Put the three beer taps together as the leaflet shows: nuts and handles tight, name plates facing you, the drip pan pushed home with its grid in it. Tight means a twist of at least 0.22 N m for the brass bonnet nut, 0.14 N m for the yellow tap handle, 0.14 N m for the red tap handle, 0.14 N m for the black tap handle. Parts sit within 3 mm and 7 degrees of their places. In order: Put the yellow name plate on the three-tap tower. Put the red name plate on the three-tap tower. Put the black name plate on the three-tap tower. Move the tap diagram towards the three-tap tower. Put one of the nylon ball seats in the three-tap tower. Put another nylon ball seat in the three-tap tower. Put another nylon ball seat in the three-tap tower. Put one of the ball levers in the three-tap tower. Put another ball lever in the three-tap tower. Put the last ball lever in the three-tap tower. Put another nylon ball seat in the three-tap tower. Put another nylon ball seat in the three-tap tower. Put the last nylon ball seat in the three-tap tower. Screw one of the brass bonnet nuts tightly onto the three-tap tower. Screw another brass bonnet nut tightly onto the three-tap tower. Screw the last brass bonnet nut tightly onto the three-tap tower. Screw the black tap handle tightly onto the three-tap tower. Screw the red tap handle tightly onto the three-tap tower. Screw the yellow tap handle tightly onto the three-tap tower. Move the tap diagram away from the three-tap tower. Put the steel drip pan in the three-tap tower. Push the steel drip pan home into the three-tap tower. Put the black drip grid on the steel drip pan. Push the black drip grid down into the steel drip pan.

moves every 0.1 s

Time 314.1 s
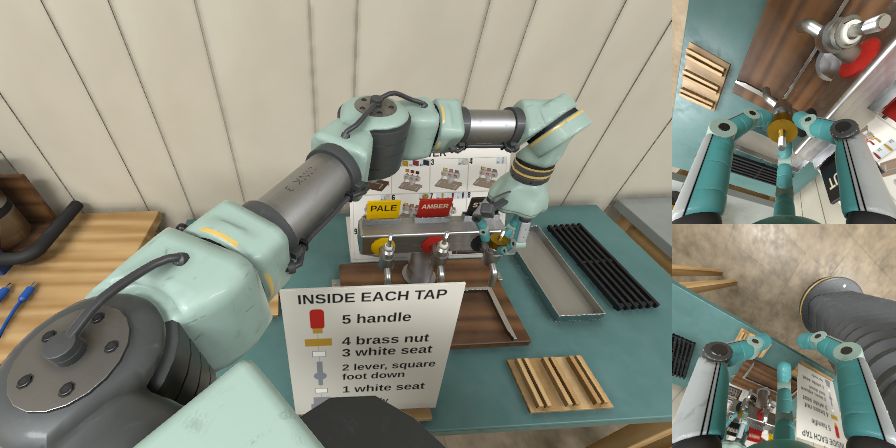C542 R611575249500600500401500487035t500475647i522513647m478513646e628525181 L579613363500600500415500553029t500520646i520489646m478489646e510550348 E545542

L499498499500576500500t500484492m522510489
L499497499500576499500i480512489
L499497499500576499500t500485493
L498497498500576500500m522509490
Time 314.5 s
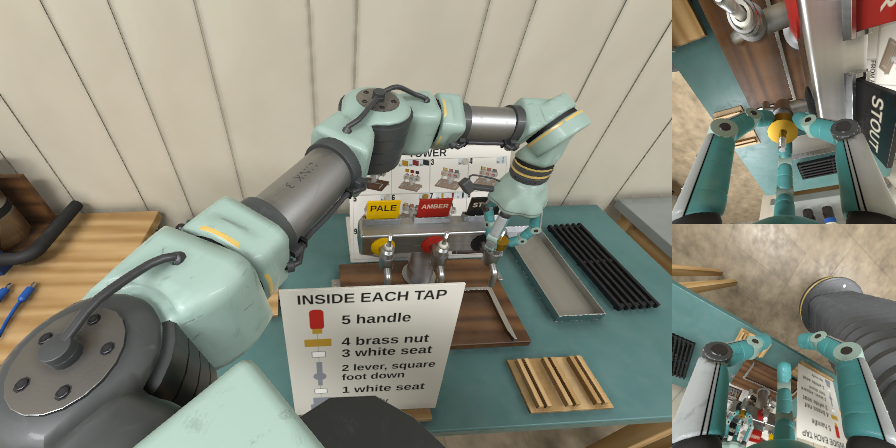C542 R611575249500600500401500487035t500475647i522513647m478513646e627525180 L579613363500600500481500598028t500520646i519490646m478489646e510548347 E545542

L498497498500576500500
L498497497500576500500
L498497497500576500500
L497498497500576500500m523507489
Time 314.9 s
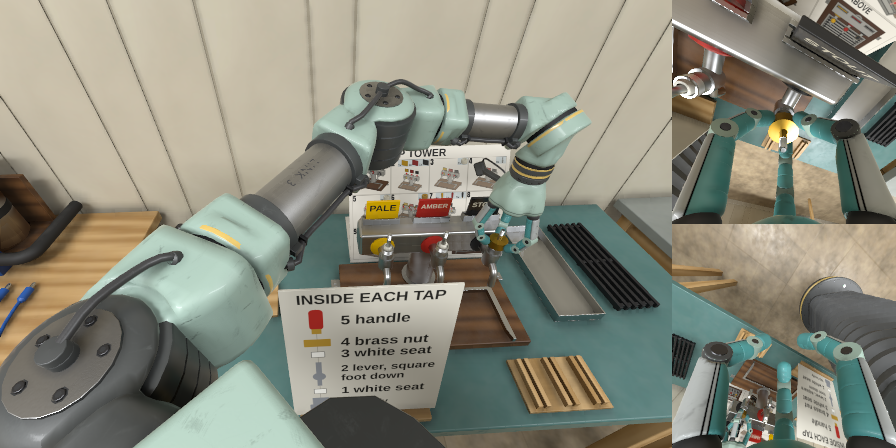C542 R611575249500600500401500487035t500475647i522513647m478513646e627525180 L579613363500600500559500581028t500520646i519491646m478490646e510546347 E545542

L497498497500576500500
L497498497500575500500
L496497498500575500500
L496497498500576500500
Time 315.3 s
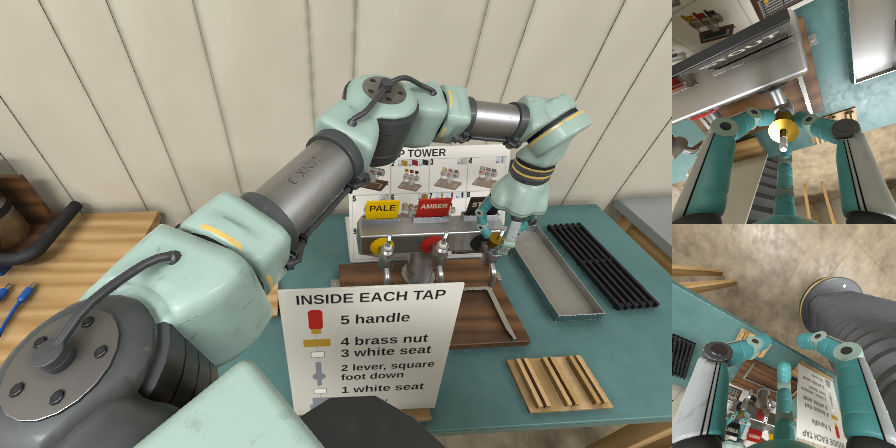C542 R611575249500600500401500487035t500475647i522513647m478513646e627525180 L580613363500600500599500512028t500521647i520491646m479490646e510544347 E545542

L496498498500576500500
L495498498500576500500
L495498499500576500500
L495498499500572501500t500483492m522506490
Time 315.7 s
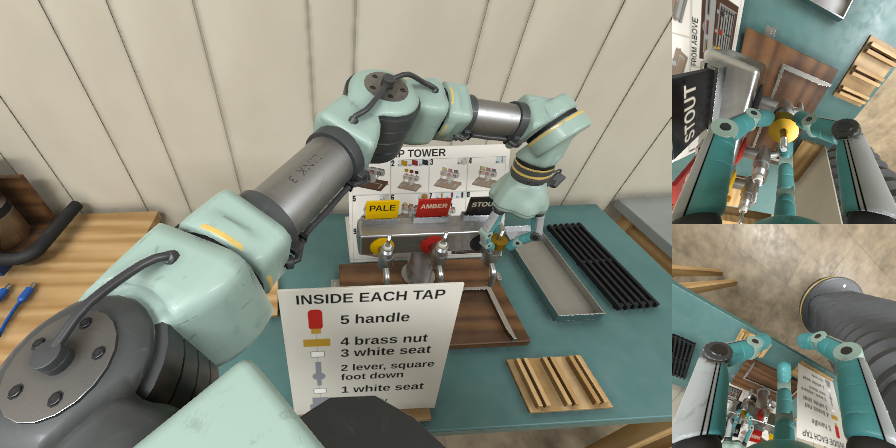C542 R611575249500600500401500487035t500475647i522513647m478513646e627525180 L580613363501600500576500435028t500521647i519490646m478491646e510543347 E545542

L495498499500553501500
L495498500500531501500i482514489m523503490
Li483518489m523499491
Li484521488m523496491
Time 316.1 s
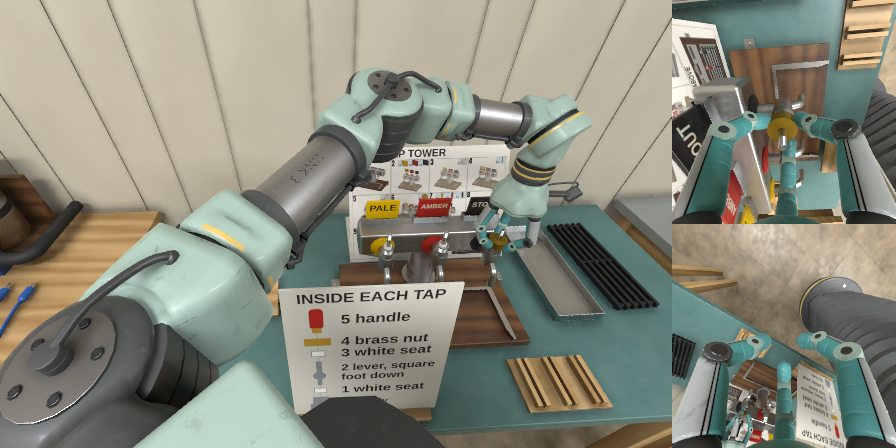C542 R611575249500600500401500487035t500475647i522513647m478513646e627525181 L580613362500600500549500413028t500520646i518484647m478495645e511542346 E545542

hold
Li485523488m524494491
Lt500491496i490509495m512499496
L496497501t500499500i499500500m500501500
